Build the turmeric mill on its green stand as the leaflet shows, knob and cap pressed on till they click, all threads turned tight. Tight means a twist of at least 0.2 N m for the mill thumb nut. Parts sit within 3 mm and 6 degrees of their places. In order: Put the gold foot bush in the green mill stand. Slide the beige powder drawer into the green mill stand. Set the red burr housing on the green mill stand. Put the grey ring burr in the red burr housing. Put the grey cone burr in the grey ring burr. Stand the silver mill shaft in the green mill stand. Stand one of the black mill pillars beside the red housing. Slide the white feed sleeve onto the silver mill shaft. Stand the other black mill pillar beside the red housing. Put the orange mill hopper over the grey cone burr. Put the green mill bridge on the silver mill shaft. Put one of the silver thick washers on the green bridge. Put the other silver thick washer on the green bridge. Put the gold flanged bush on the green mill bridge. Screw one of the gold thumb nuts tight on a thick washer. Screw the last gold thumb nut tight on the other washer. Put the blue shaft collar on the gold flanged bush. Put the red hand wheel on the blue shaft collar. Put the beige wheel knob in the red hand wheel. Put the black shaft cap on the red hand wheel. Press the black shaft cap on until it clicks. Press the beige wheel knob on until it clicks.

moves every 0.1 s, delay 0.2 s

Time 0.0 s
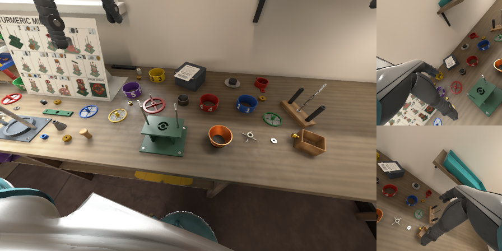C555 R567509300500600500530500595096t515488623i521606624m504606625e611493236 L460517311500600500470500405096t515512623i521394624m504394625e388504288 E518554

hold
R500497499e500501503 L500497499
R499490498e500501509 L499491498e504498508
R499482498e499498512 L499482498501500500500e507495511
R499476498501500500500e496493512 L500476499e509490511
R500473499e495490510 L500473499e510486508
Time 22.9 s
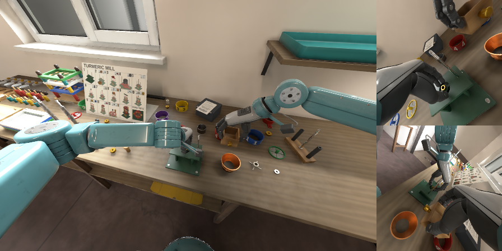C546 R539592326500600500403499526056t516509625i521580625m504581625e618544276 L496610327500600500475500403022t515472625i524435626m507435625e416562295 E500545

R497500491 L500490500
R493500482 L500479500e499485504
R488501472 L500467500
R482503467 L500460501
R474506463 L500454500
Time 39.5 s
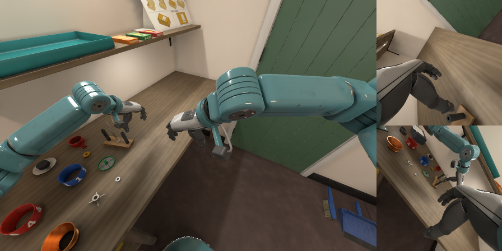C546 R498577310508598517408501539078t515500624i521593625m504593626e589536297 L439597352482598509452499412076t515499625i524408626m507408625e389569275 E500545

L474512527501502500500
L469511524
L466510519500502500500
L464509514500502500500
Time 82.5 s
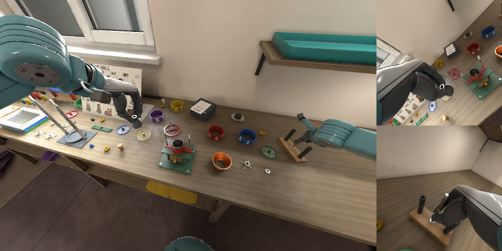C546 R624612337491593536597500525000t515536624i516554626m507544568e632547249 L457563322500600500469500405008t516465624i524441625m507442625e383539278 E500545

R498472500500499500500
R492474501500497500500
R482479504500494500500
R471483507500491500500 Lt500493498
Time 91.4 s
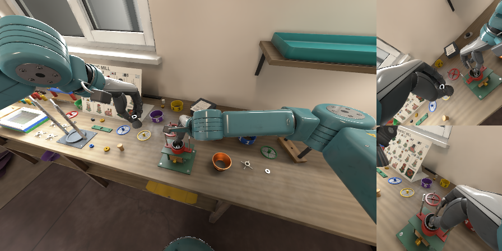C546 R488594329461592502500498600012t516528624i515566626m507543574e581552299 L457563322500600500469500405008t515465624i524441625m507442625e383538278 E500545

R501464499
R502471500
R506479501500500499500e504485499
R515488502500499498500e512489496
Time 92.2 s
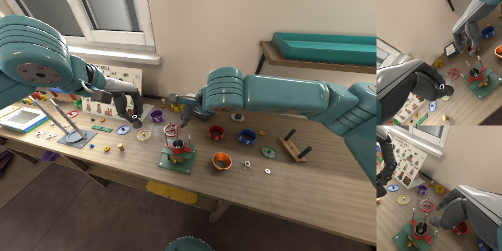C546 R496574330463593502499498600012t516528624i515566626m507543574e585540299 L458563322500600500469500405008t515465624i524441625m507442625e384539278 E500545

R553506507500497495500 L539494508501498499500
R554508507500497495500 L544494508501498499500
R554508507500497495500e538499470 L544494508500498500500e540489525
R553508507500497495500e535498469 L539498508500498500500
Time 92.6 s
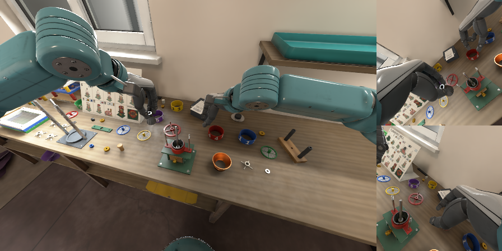C546 R516576332469595500494498600012t516528624i515566626m507543574e601540290 L471561325500600500471500404008t515465624i524441625m507442625e393537287 E500545

R553508507500496495500e530499469 L532501506
R553509507500496495500 L521507504
R554508507500497495500 L512509502501499500500
R554509507500497495500 L505507501
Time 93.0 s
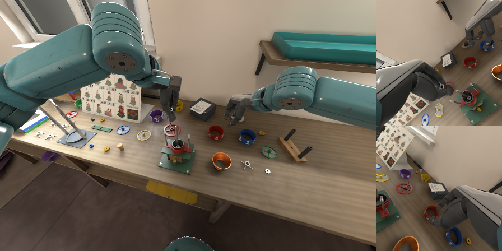C546 R541580336477597499488498599012t516528624i515566626m507543574e619540274 L487561328500600500473500404008t515465624i524441625m507442625e410534296 E500545

R553509507500497494500
R553509507501497494500
R553508507501497495500
R554508507501497495500
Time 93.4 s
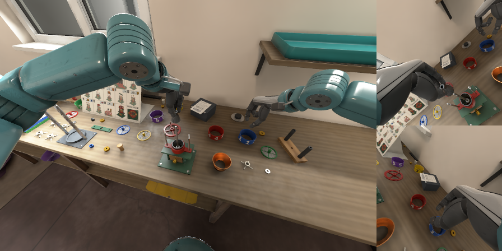C546 R561583338483599498485499599012t516528624i515566626m507543574e625541265 L488563328500600501474501404008t515465624i524441625m507442625e411535297 E500545

R554509507500497495500
R553510506501497495500
R552509506501497495500
R550509506501497495500e503498492
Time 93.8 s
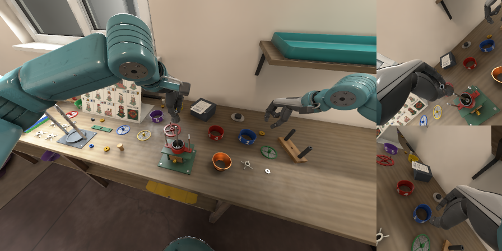C546 R584587341490599499480499598012t516528624i515566626m507543574e630542256 L488562328500600501473501404008t515465624i524441625m507442625e411535297 E500545

R546507506501497495500e502497495
R539506505501497495500
R532505504501498496500
R524505503
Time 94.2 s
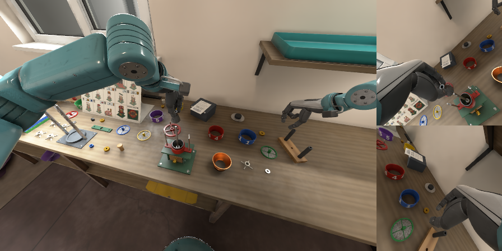C546 R604590344496600500476499597012t516528624i515566626m507543574e631541251 L488562328500600501473501404008t515465624i524441625m507442625e411535297 E500545

R518503502500499498500
R509501502
R503501501
hold
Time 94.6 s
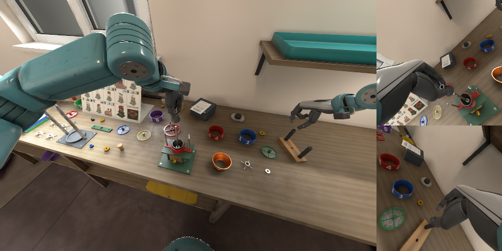C546 R614592345500600500474500596012t516528624i515566626m507543574e631542251 L488562328500600501473501404008t515465624i524441625m507442625e411535297 E500545

hold
hold
L500501500
L499503500
L499505500
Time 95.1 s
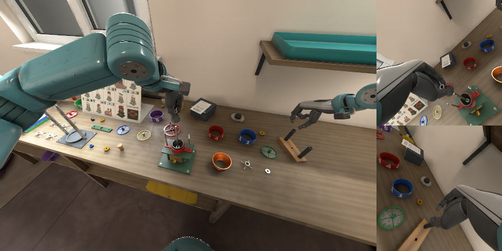C546 R614592345500600500474500596012t516528624i515566626m507543574e631542251 L488562328500600501473501404008t515465624i524441625m507442625e411535297 E500545

L499506500
L499506500
L499505500
L500505501
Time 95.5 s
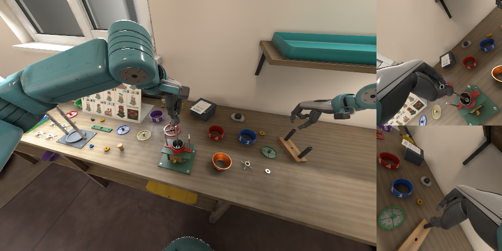C546 R614592345500600500474500596012t516528624i515566626m507543574e631542251 L488565328500600501474501404008t515465624i524441625m507442625e411536297 E500545

L500506501501500500500
L500506500
L499505499
L500505500
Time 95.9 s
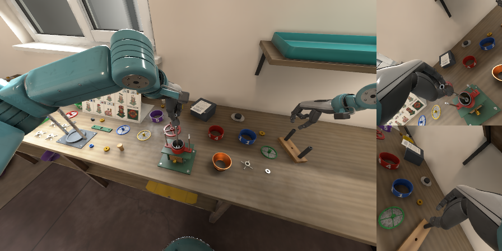C546 R614592345500600500474500596012t516528624i515566626m507543574e631542251 L487567328500600502474502404008t515465624i524441625m507442625e410538296 E500545

L500505500
L500505500
L500505500
L500505500
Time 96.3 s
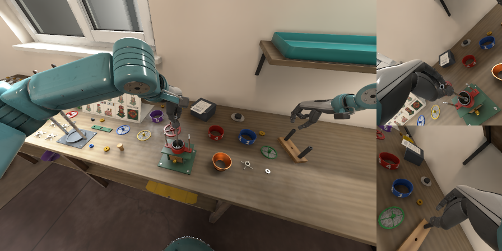C546 R614592345500600500474500596012t516528624i515566626m507543574e631542251 L487569328500600502473502404008t515465624i524441625m507442625e410539296 E500545

L500505500
L500505500
L500505500
L500504500
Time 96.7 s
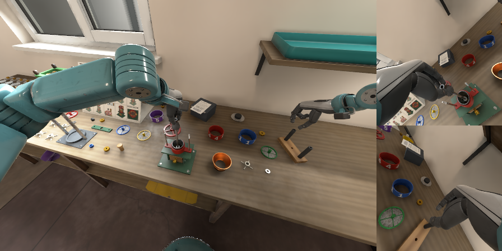C546 R614592345500600500474500596012t516528624i515566626m507543574e631542251 L487571328500600502473502404008t515465624i524441625m507442625e409540296 E500545

hold
hold
hold
L500507500501500501500
L500516500
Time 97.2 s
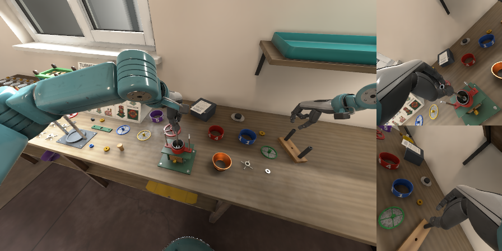C546 R614592345500600500474500596012t516528624i515566626m507543574e631542251 L487573328500600502473502404008t515465624i524441625m507442625e409541296 E500545

L500526500
L499532500e496515497
L500535500e496516497
L500535500e498517497
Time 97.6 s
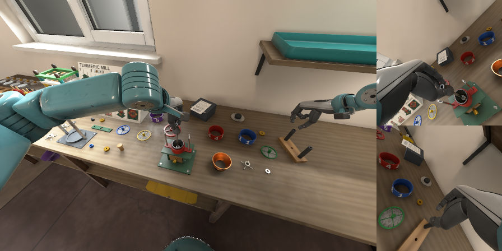C546 R614592345500600500474500596012t516528624i515566626m507543574e631542251 L487579328499600502474502404008t515465624i524441625m507442625e409545296 E500545

R500500500 L500533500
L500529500
L500522500
L500515500t501495499i500503499
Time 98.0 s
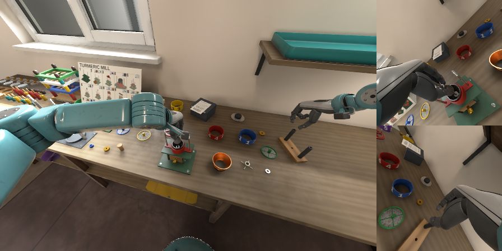C546 R614592345500600500474500596012t516528624i515566626m507543574e631542251 L487593328499600502473502404008t515465624i524441625m507442625e408552295 E500545

L500508500t500498500i500501500m500501500
Lt500501500i500499500m500499500
Li500498500m500498500
Lt500502500i500498500m500498500
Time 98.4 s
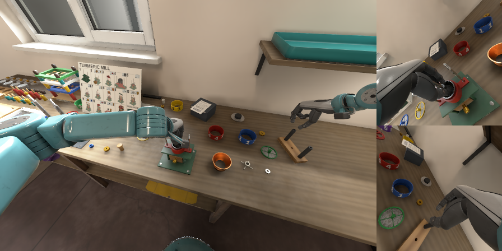C546 R614592345500600500474500596012t516528624i515566626m507543574e631542251 L487600328499600502473502404009t515466625i524441625m507442625e408556294 E500545

Lt500502500i500497500m500497500
Lt500506500i500494500m500494500
Lt500506500m500494500
hold
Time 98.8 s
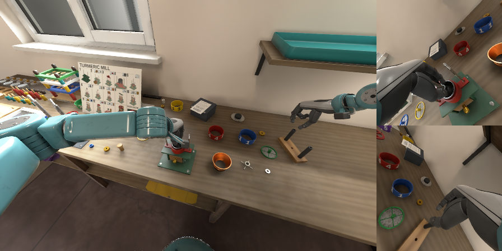C546 R614592345500600500474500596012t516528624i515566626m507543574e631542251 L487600328499600503473502404013t515467625i524439625m507440625e408556294 E500545

hold
hold
hold
hold
Rt499499500i500502500m499500501
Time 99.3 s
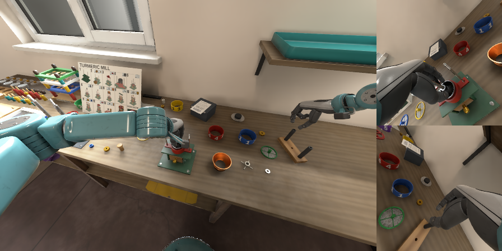C546 R614592345500600500474500596012t516528624i515566626m507543574e631542251 L487600328499600502473502404024t515473625i524434625m507434625e408556294 E500545

Rt499491502i500511502m499501510
Rt499477502i502524502m498515535
Rt500467499i505533499m499537547
Rt501468497i505527497m498558540
Ri506518497m502545519
Rt500490498i505508498m502531503
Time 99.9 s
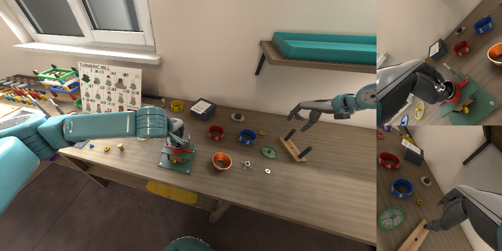C546 R614592345500600500474500596048t515509627i517588628m505554607e631542251 L487600328499600502473502404024t515473625i524434625m507434625e408556294 E500545

Rm502513499
hold
R499500496t500505501i500495500m500492500 L500495500
R498500488t500510501i500490500m500488500 L500486500
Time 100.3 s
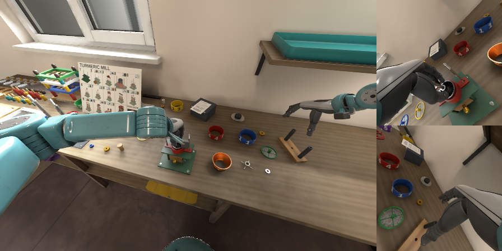C546 R614592345500600500474500596096t515488623i523604625m506603625e631542251 L487600328499600502473502404024t515473625i524434625m507434625e408556294 E500545

R500501485t500513501i500491500m500488500 L500475500
R505503488t500513501m500489500 L500466500
R511505497t500512500i500494499m500488500 L500462500e501476504
R516507508t500512500i500490500m500488500 L500461500
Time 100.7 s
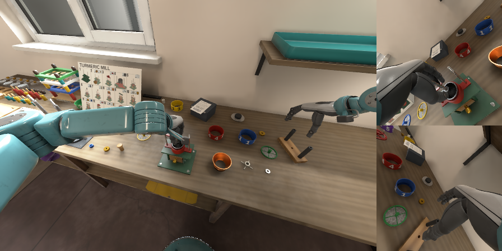C546 R614592341500600500474500597082t515497624i523593626m506594625e633542248 L487595328499600503474502404024t515473625i524434625m507434625e408553294 E500545

R516510517t500511500i500489500m500488500 L500465500t501504500i500496500m500496500
R514513521500501500500t500511500i500489500m500488500 L500471501
R510513520t500510500i500489500m500488500 L495480501500498500500m500496500
R507510517t500509500i500488500m500495500 L487489502500495501500t500502500
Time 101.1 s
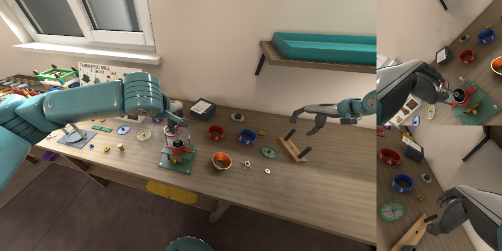C546 R619595344500600500474500596057t515511625i523584626m506581625e632543250 L487580328499600503473502404025t515473625i524433625m507433625e409544296 E500545

R504506511t500508500i500494500m500496500 L477498502500491502500
Rt500503500i500495500 L468504504500488502500
Rt500500499 L461508505500486503500
R500500500t500504499i500495499m500497499 L455510505500483503500e475501486
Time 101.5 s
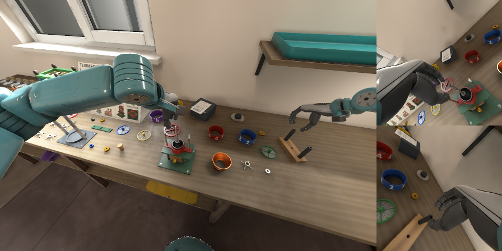C546 R622600351500600500475500597033t515523625i523571626m506570625e629545257 L481574329498600502482502402033t515477625i524430625m507429625e405542294 E500545

Rt500502500i500499500m500499500 L452512506500482503500e476501485
L450512506499482504500e477502484
L450514506499482504500e479504484
L451513506499481504500
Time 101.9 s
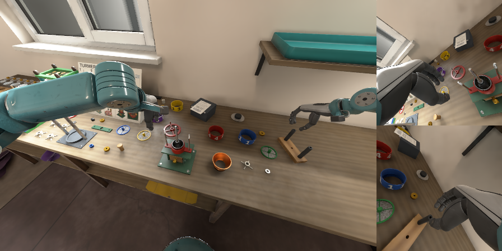C546 R622600351500600500475500597028t515525624i523568625m506568625e629545257 L462579331493600501506502400033t515477625i524430625m507429625e395543288 E500545

L451514506499481504500
L451514507498482503500
L450514507498482503500
L451514507499481503500
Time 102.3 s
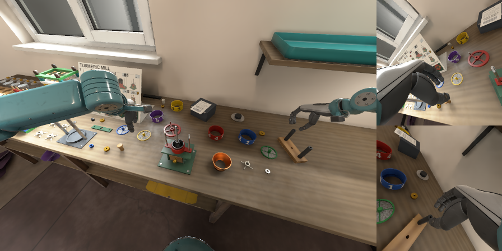C546 R622600351500600500475500597029t515525624i523569626m506568625e629545257 L443583333489599497529501404033t515477625i524430625m507429625e388544283 E500545

L453514506499482503500e488501487
L455513506498483503500e490500489
L459511505498485503500e492499491
L466510504498487502500e495501494
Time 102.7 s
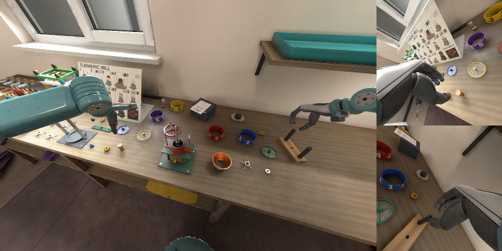C546 R622600351500600500475500597029t515525624i523569626m506568625e629545257 L423589336486599492553500415033t515477625i524430625m507429625e382546276 E500545

L473507504499490502500
L480506503499493501500
L487504502500496501500
L495502501500498500500
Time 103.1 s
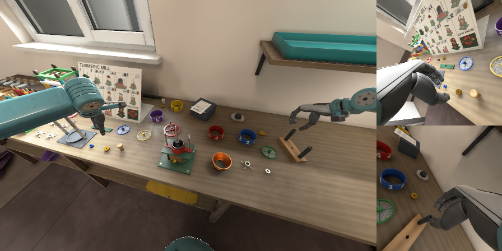C546 R622600351500600500475500597029t515525624i523569626m506568625e629545257 L407594337486598486569500428033t515477625i524430625m507429625e380546273 E500545

L499500500
hold
hold
R502507499
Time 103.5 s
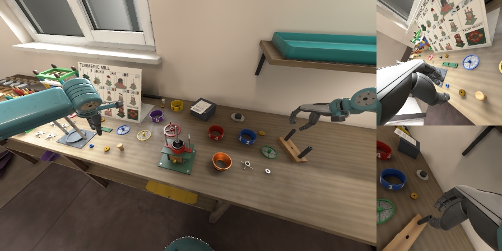C546 R622600351500600500475500597029t515525624i523569626m506568625e629545257 L405594337486598485571500430033t515477625i524430625m507429625e380546273 E500545

R503515498
R502522498
R501525499
R500524500
